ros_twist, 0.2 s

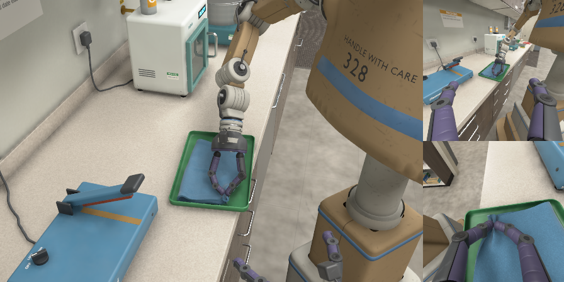R 273 -232 27, 43 57 -70, 70 -70 -14, 0, tips 0 -7 145, 0 8 145. L 377 115 241, -23 -95 -20, -97 22 7, 126, tips 0 75 146, 0 -74 147. Camera 671 411 765, -39 -69 -61, -87 49 0

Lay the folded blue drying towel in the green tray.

right_twist: {linear: {x: 0.017, y: -0.016, z: 0.055}, angular: {x: -0.17, y: -0.11, z: 0.00}}
right_gripper: {position: 0.000}
right_thumb: {thumb_x: 0.000, thumb_y: 0.000, thumb_z: 0.000}
right_index: {index_x: 0.000, index_y: 0.000, index_z: 0.000}
left_twist: {linear: {x: 0.000, y: 0.000, z: 0.000}, angular: {x: 0.00, y: 0.00, z: 0.00}}
left_gripper: {position: 0.126}
left_thumb: {thumb_x: 0.000, thumb_y: 0.000, thumb_z: 0.000}
left_index: {index_x: 0.000, index_y: 0.000, index_z: 0.000}
